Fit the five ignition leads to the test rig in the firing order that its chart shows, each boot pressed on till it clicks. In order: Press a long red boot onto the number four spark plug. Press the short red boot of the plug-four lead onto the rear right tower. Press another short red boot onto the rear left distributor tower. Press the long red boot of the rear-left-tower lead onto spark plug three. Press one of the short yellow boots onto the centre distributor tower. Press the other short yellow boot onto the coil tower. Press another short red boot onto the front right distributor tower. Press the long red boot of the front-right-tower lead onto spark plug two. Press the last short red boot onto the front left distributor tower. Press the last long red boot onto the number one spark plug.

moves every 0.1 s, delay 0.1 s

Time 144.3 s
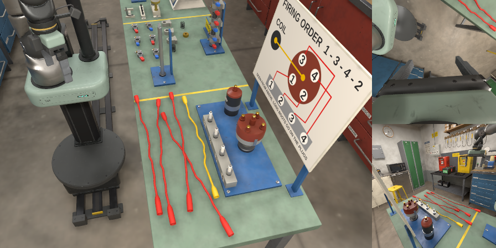C549 R407637420499599489568492427110e354562497

hold
B505500500
B518500500
B534500500
B545500500
B548500500
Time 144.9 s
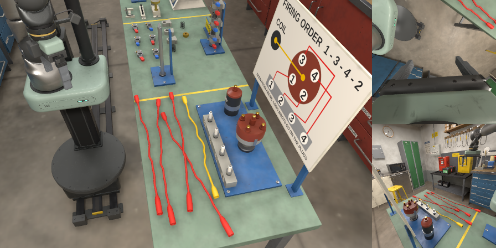C549 R409636410500599488568492427110e355562490

B543500500
B530500500
B513500500
hold
hold
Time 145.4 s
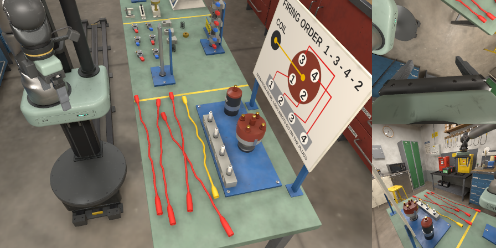C549 R413637393499599489568492427110e359562471

hold
hold
hold
hold
R503500497500499500500
R507501493499498501500
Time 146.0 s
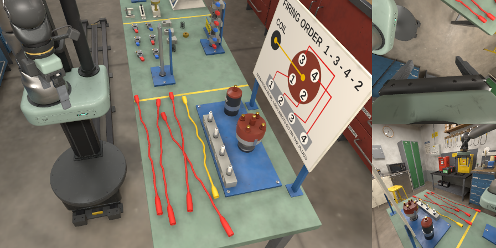C549 R412637394500599489568492427110e359562472

R512502488498497501500
R517502484498495501500
R523503480497494502500
R529505476496492502500
R534508473496491502500
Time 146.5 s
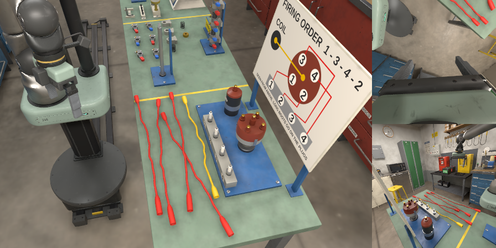C549 R422638385498599484574491434110e365561464

R538511471496490503500
R544514470495489503500
R548517471494488503500e540510472
R552520473493487503500e544513475
R555524475493486503500e545517476
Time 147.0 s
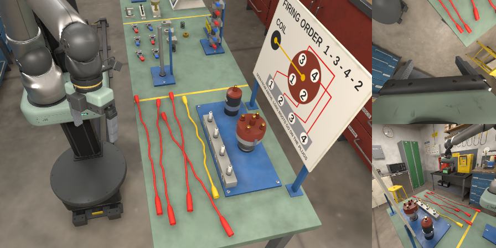C549 R445645369496597475587492451110e383564447

R555527477494486503500e545520477
R556529481493486504500e545523480
R555531485493486503500e544525484
R552532489494486503500
R550532492494487503500
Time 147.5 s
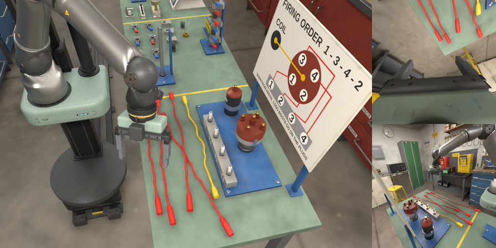C549 R474661357497593464597494477110e408576434

R547531496494488502500
R540529499495489502500e531525498
R535526501495490502500e527523501
R529522502496491502500e521519501
R522517501497493501500e515515501
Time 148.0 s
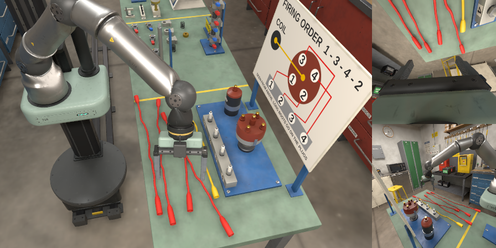C549 R497677355500589455600499498110e426591430

R515512501498496500500
R508507501499498500500
hold
hold
hold
hold
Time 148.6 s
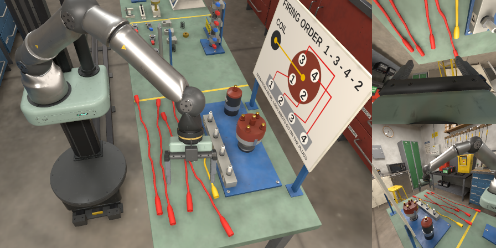C549 R503681356502588453600500504110e432596430

R499509499500499500460
R499520498499498500460
R499530496499498500460
R499534496500498500460
R499532495500499500465
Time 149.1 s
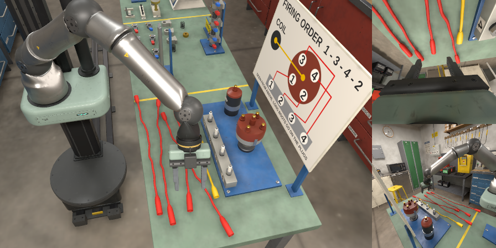C549 R502691354503588453600500506050e433599429

R500527496
R500521496
R500516497
R500513498
R500511498
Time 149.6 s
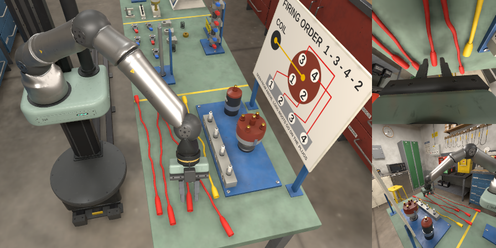C549 R502704352503588453600500507030e437605426

hold
hold
R500500500500500500470
hold
hold
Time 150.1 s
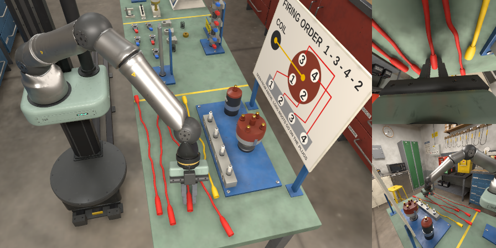C549 R502706352503588453600500507017e438607425

hold
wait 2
R500493501503501499500
R501484502507503498500
R502476503510505496500
R505474505513506495500
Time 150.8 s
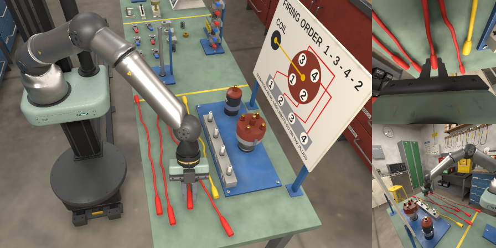C549 R502701352504591458600497504017e436605423

R507477507515507494500
R508482508516507494500
R508486508516507494500
R507490508516507494500
R507492508516507494500
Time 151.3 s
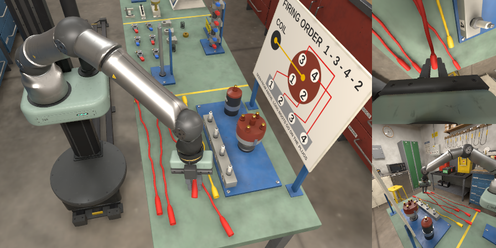C549 R506690356511598484598487488017e429604415

R507494507516508494500
R507494507516508494500
R506494507516507494500
R506494506516507494500
R507494505516507494500
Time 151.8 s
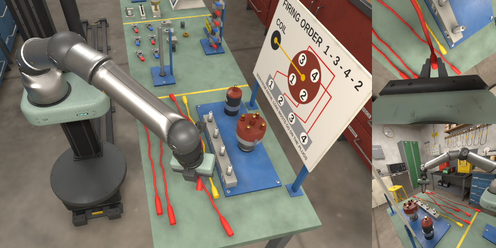C549 R510687360523597511593481470017e425609406

R508494506516507494500
R509492506516507494500
R510492506516508494500
R511492506516508494500
R511491506516507494500
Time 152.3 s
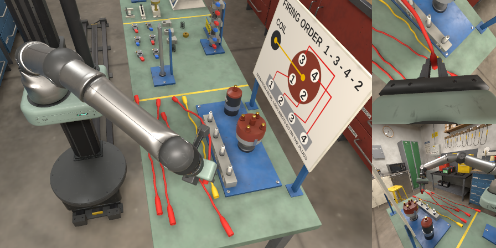C549 R515683363537586534585482451017e423616399

R513490507516507494500
R514490507516507494500
R516490507516507493500
R517489507516508493500
R518490508516508494500
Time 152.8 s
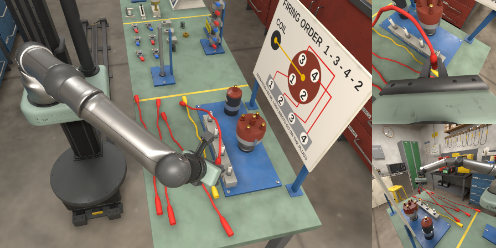C549 R523677367553568551576489436017e422624393

R518492509515507495500
R518495510513506495500
R515498510510504496500
R511501508507503497500
R506502505
